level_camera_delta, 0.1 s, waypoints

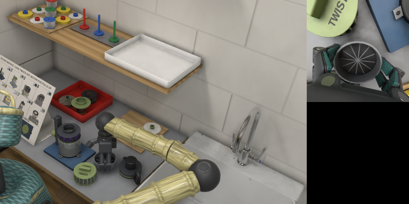R -101 1241 1234, 1 100 0, -13 0 99, 99. Base. Camera 1261, 6 58 81, 100 -10 0

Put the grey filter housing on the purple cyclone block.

R493453504500500500492 B500500500
